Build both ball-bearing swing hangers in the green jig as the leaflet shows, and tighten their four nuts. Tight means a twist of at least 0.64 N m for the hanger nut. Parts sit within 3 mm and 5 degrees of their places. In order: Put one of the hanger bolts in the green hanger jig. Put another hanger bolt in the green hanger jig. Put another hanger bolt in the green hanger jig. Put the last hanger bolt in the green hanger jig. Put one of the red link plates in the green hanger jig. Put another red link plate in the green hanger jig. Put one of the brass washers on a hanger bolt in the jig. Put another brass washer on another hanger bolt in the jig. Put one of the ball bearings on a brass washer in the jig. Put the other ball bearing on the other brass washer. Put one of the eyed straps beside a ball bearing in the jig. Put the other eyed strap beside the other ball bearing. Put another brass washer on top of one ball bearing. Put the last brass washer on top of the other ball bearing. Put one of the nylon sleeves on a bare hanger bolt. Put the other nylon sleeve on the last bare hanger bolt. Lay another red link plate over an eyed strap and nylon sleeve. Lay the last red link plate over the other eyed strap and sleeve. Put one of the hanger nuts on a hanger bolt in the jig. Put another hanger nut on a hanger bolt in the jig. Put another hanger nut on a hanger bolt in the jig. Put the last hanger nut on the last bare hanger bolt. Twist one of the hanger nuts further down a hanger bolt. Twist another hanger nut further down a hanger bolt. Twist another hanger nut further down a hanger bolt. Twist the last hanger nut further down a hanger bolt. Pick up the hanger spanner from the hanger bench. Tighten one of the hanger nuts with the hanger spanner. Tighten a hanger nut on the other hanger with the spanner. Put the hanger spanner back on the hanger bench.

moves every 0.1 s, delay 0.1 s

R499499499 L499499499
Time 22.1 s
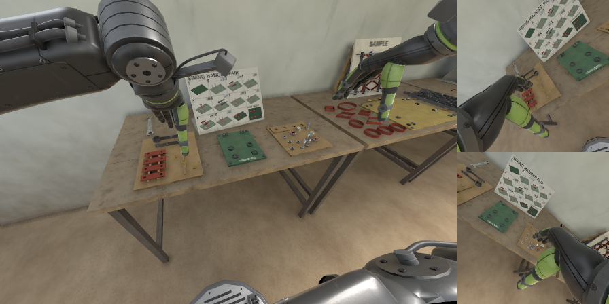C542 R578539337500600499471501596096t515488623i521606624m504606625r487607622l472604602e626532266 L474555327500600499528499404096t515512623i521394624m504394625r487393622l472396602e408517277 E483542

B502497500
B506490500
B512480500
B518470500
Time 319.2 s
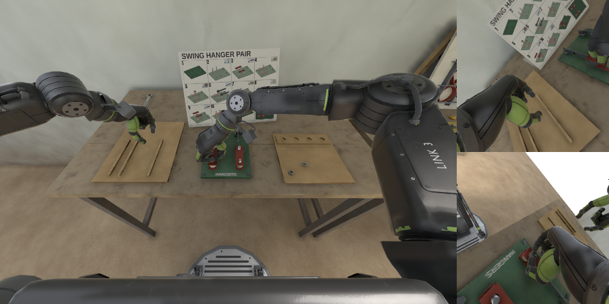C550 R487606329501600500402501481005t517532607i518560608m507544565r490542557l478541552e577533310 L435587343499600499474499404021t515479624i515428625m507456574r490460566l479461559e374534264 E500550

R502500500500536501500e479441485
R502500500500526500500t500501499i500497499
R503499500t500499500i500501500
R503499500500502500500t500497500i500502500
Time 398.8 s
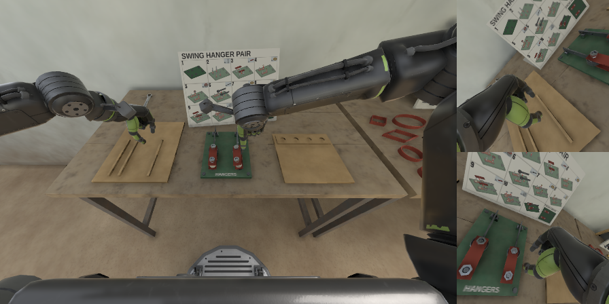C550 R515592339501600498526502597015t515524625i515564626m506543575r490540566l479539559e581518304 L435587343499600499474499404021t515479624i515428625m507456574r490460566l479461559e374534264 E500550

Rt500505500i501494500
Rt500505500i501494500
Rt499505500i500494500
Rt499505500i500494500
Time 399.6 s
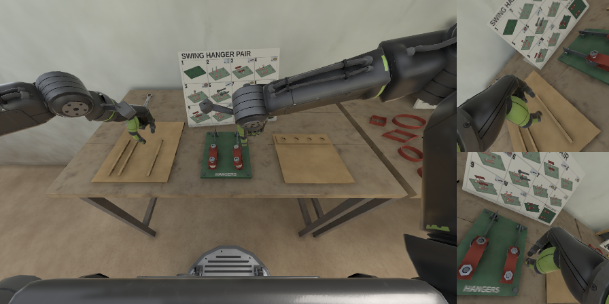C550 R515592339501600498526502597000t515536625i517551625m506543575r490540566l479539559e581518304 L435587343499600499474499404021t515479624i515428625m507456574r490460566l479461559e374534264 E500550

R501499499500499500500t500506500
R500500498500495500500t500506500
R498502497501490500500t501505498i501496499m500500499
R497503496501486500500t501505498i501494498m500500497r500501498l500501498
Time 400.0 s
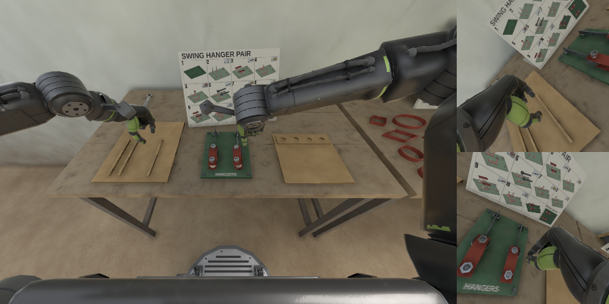C550 R514592339501600498518501598000t515540625i516552626m506544574r490540566l479539559e582518303 L435587343499600499474499404021t515479624i515428625m507456574r490460566l479461559e374534264 E500550

R497503496501484500500t501505498r500500497l501500497
R496503495501483501500m500500497r500500497l501500497
R496503495501482501500m500500497r500500497l500500498
R496503496501482500500m500500497e510503497
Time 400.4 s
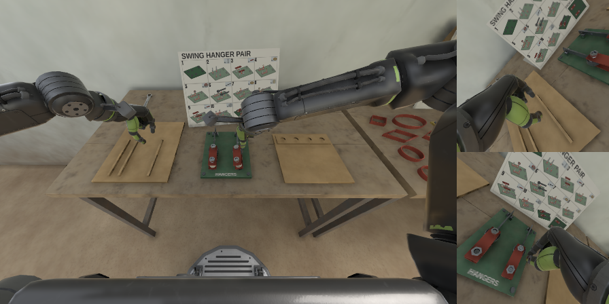C550 R512594338501600500493500600000t515540625i517551625m506544571r490540563l479539556e587521302 L435587343499600499474499404021t515479624i515428625m507456574r490460566l479461559e374534264 E500550

R496504496501483500500t501505498r500501498l500501499e510502497
R496503496501484501500t500504498i501496499
R497504496501486501500m500500499
R499509497501491500500
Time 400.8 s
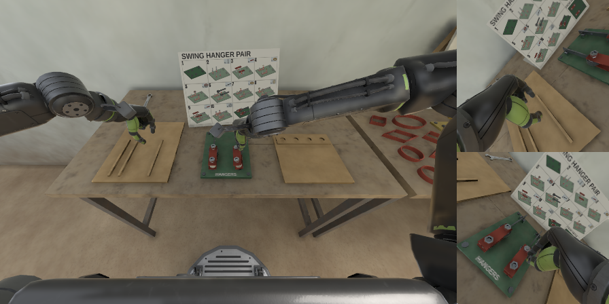C550 R510596336500600502468498595000t515539624i517551625m506544568r490541561l479540555e591523301 L435587343499600499474499404021t515479624i515428625m507456574r490460566l479461559e374534264 E500550

R500514499
R501510499500499500500
R501503499
hold
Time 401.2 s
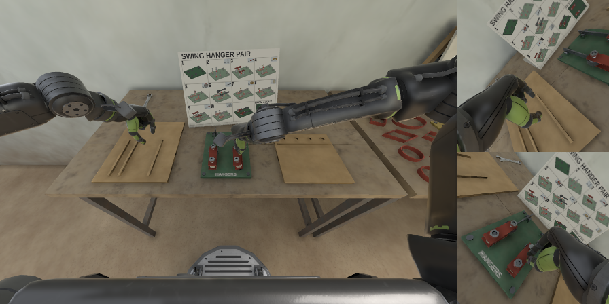C550 R510600336501600502466498594000t515539624i517550625m506544568r490541561l479540555e591526302 L435587343499600499474499404021t515479624i515428625m507456574r490460566l479461559e374534264 E500550

hold
R500502501
R499504502
R499505501
R501504500t500504499i500497499
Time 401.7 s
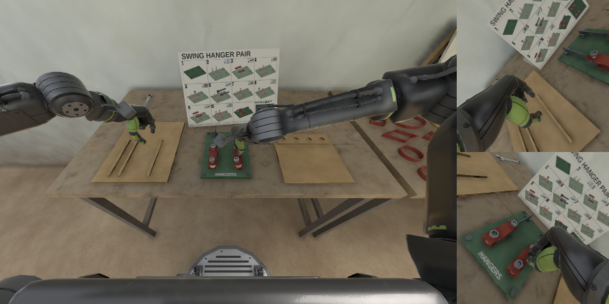C550 R509602337500600502466498594000t515539624i517550625m506544568r490541561l479540555e590527303 L435587343499600499474499404021t515479624i515428625m507456574r490460566l479461559e374534264 E500550

R503502499
R504501499
R503501499
R503501499t501504498
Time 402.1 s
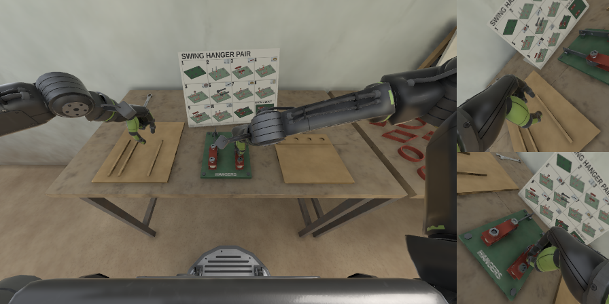C550 R510603337500600502466498594000t515539624i517550625m506544568r490541561l479540555e591528303 L435587343499600499474499404021t515479624i515428625m507456574r490460566l479461559e374534264 E500550

R504501499
R505502499i501498499
hold
Rt500505498i501496498
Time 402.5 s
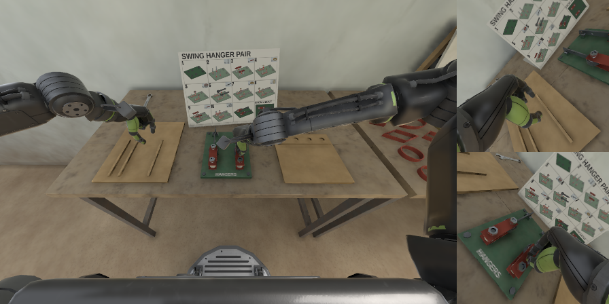C550 R511603337500600502466498594000t515539623i518549625m506544568r490541561l479540555e592528303 L435587343499600499474499404021t515479624i515428625m507456574r490460566l479461559e374534265 E500550

Rt500510496i502491496m500500499r500501499l500500499
Rt500509497i501494497m500500497r500500497l500501498
Rt500503499i500501500r500500497
Rt500502499m500501499r499501498
R502497499m500500501r499501500
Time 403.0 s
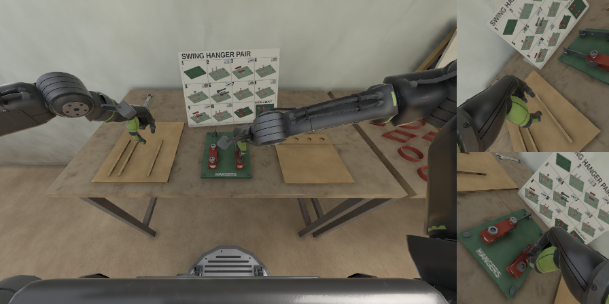C550 R511603337500600502466498594000t515538623i518549625m506544566r490542558l478541553e592528303 L435587343499600499474499404021t515479624i515428625m507456574r490460566l479461559e374534265 E500550

R502494499500499500500i500501500m500500502r500500501l500499501
R501491500500496500500t500503499r500500502e503493496
R501490500500492500500e505492494
R502487501499486500500m500500501r500500501e508493492
